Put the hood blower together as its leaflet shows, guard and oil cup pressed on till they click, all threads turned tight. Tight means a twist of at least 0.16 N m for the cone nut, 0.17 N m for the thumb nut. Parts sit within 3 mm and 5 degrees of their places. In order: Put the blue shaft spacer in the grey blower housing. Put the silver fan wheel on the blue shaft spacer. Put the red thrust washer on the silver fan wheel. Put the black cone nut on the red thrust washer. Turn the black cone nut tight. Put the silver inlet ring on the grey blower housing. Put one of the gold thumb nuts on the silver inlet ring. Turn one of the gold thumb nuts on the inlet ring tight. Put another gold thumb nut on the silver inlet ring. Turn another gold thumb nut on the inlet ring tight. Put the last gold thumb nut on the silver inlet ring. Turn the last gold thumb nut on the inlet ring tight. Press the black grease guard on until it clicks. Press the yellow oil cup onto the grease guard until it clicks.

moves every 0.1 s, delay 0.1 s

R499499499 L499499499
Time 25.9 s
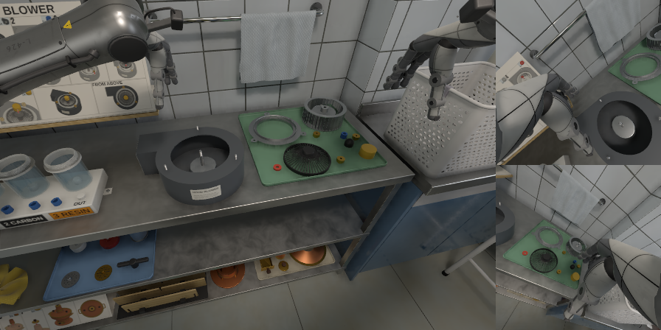C544 R576555353500600500492500600104t509490633i525612635m507613635r489613631e643538280 L452564378500600500508500400104t509510633i525388635m506387635r489387631e381544310

R499497499 L499497499
R499492499e499494503 L499492499e501494501
R499485498e499487502 L499486498e500487501
R499478498e499482502 L499479498e501481501
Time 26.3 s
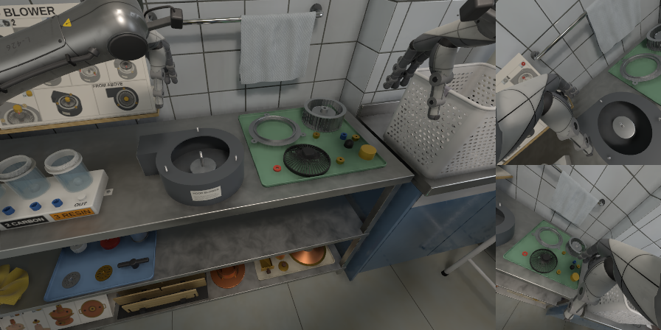C544 R576555353500600500492500600104t509490633i525612635m507613635r489613631e643538281 L452563378500600500508500400104t509510633i525388635m506387635r489387631e381544310

R499475498e498482504 L499476498e502480501
R499479499e498484504 L499479499e501482502
R499480499e499484504 L499480499e501483501
R499479499e499482503 L499479499e501482501
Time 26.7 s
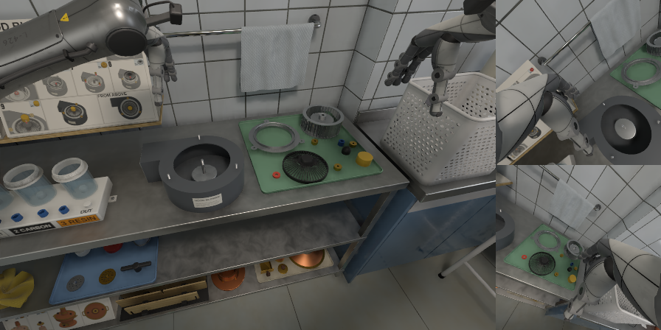C544 R576553353500600500492500600104t509490633i525612635m507613635r489613631e642539281 L452562378500600500508500400104t509510633i525388635m506387635r489387631e382544311

R499480498e499483503 L499480499e501482501
R499481498e499483502 L499481498e501482501
R499482499e499484502 L499483498e501484501
R499483499e499486503 L499484499e501486501
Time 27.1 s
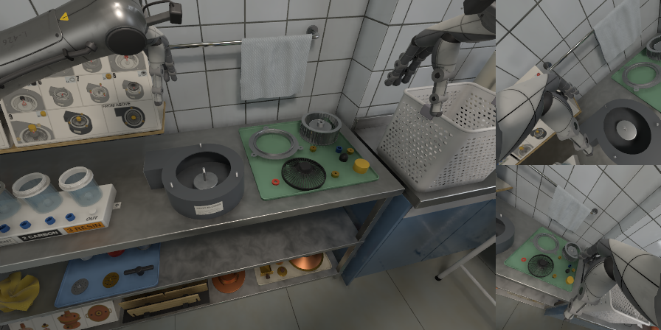C544 R576553353500600500492500600104t509490633i525612635m507613635r489613631e642538281 L452561378500600500508500400104t509510633i525388635m506387635r489387631e382543310

R499484498e499487503 L499484499e501486501
R499484498e499487503 L499484499e501485501
R500483498e499486503 L499484498e501485501
R499481499e499484503 L499482498e501484501
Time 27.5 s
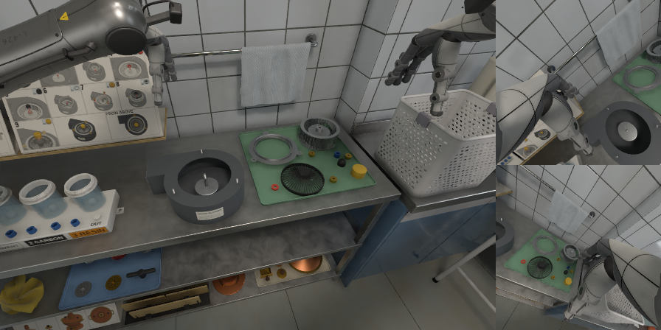C544 R576553353500600500492500600104t509490633i525612635m507613635r489613631e642538281 L452561378500600500508500400104t509510633i525388635m506387635r489387631e382544310

R499482499e499484503 L499482498e501484501
R499484498e500484502 L499484499e500484501
R499488498e500485501 L499488499e500487500
R499494499 L499494499
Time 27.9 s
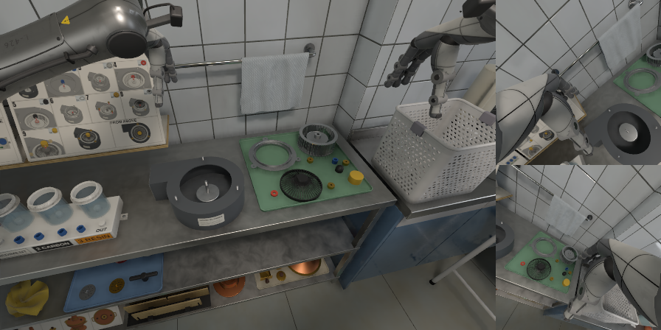C544 R576554353500600500492500600104t509490633i525612635m507613635r489613631e643539281 L452563378500600500508500400104t509510633i525388635m506387635r489387631e382545310

R499498499
L499499499
hold
hold
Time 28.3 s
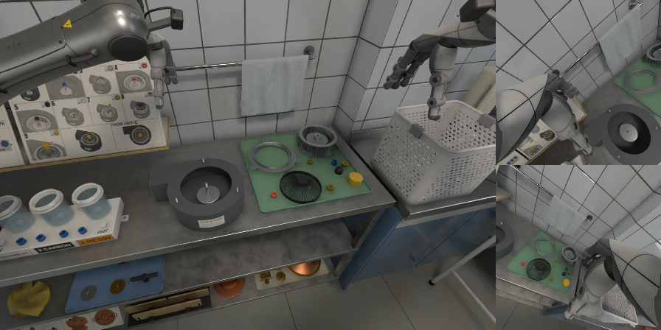C544 R576555353500600500492500600104t509490633i525612635m507613635r489613631e643538280 L452563378500600500508500400104t509510633i525388635m506387635r489387631e381544310

hold
B504496502
B513488506
B523479510
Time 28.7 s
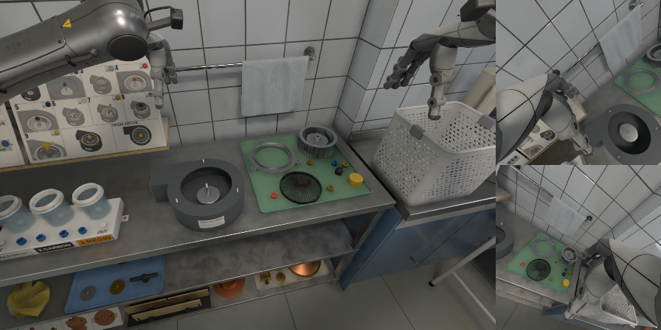C544 R576554353500600500492500600104t509490633i525612635m507613635r489613631e643538281 L452563378500600500508500400104t509510633i525388635m506387635r489387631e382544311

B531471513
B538465516
B543461519
B545460520
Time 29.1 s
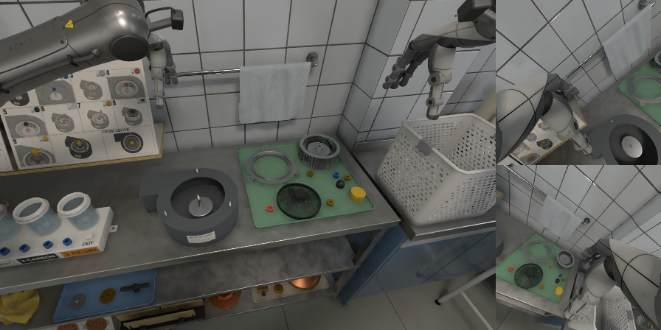C544 R576555354500600500492500600104t509490633i525612635m507613635r489613631e643539281 L452564379500600500508500400104t509510633i525388635m506387635r489387631e382545311

B545460519
B543462518
B538466516
B531471514
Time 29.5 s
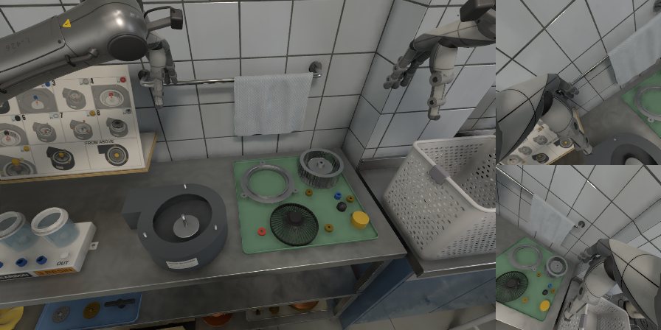C544 R576555353500600500492500600104t509490633i525612635m507613635r489613631e642538280 L452563378500600500508500400104t509510633i525388635m506387635r489387631e381544310

B522479510
B512488505
hold
hold
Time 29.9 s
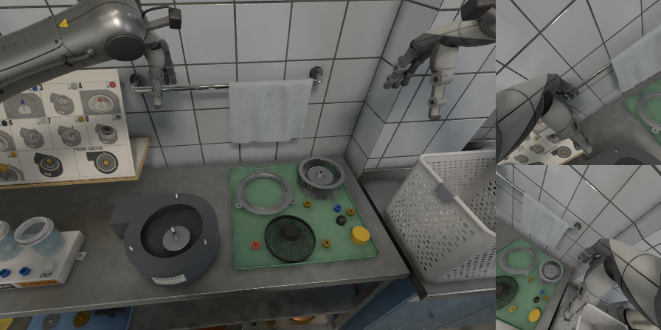C544 R575555352500600499492501600104t509490633i525612635m507613635r489613631e642538279 L452563377500600499508499400104t509510633i525388635m506387635r489387631e380544308

hold
hold
hold
hold
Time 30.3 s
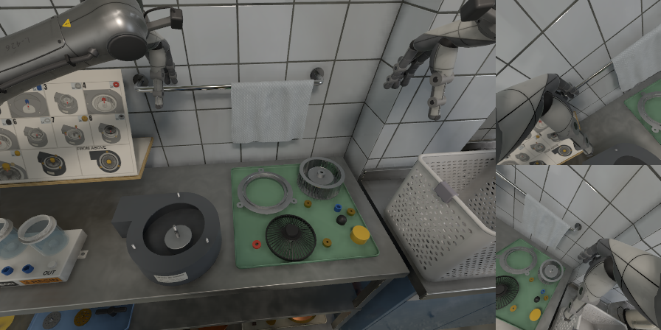C544 R576554353500600500492500600104t509490633i525612635m507613635r489613631e643538281 L452563378500600500508500400104t509510633i525388635m506387635r489387631e382544311

hold
hold
hold
hold
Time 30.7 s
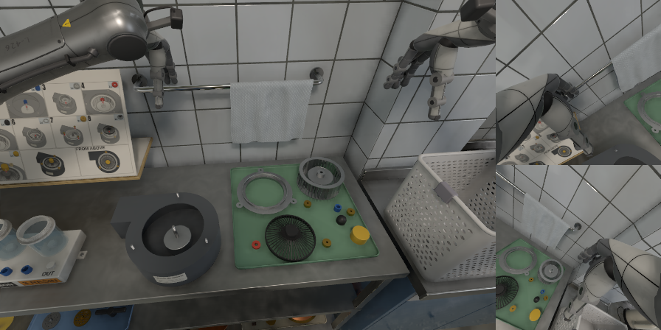C544 R576555353500600500492500600104t509490633i525612635m507613635r489613631e643538280 L452563378500600500508500400104t509510633i525388635m506387635r489387631e381544310

R499500499
R495501499499499502500
R488503497499498505500
R479506495498497509500e498507506
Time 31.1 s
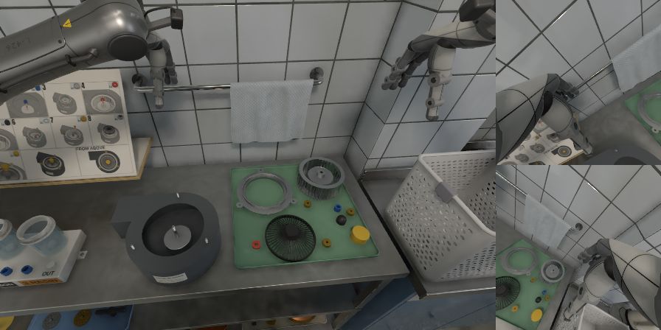C544 R574555353497600499491501600104t509490633i525612635m507613635r489613631e643539281 L452563378500600500508500400104t509510633i525388635m506387635r489387631e381544310

R470508493496496513500e498508507
R461508491494495518500e497510509
R454508488491495522500e497512510
R449506484489495527500e496516510
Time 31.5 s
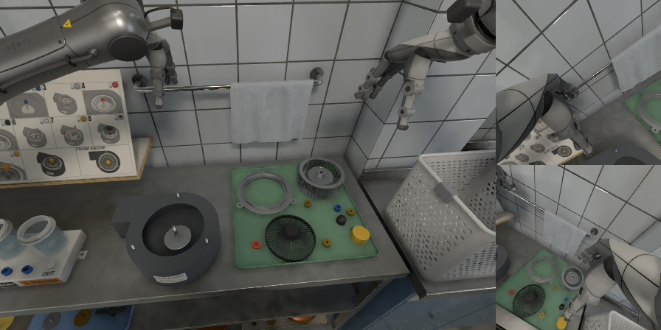C544 R560559350476597491484505599104t509490633i525612635m506613635r489613631e642542283 L452563378500600500508500400104t509510633i525388635m506387635r489387631e381544310

R444501481486496532500e497521510
R444493479482499535500e496520510
R445486480477501539500e495524510
R449478484471503542500e495528511 Le501501501
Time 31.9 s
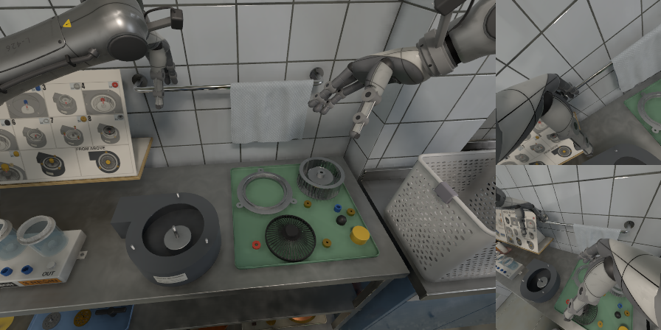C544 R534557341436571470474518595104t509490633i525612635m506613635r489613631e641548287 L452563378500600500508500400104t509510633i525388635m506387635r489387631e381544310

R457471492466507544500e493530511
R466468504460511544500e493533509
R478469519454514544500e491534509
R490479536449517543500e492536506
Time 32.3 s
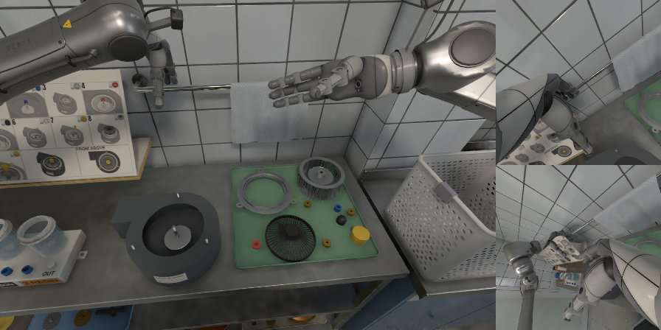C544 R516542340408498461464547581104t509490633i525612635m506613635r489613631e639560291 L452564378500600500508500400104t509510633i525388635m506387635r489387631e381545310

R500494551444520541500e490539506
R505501558441521539500e488532509
R504498555441519537500
R502498549441517536500
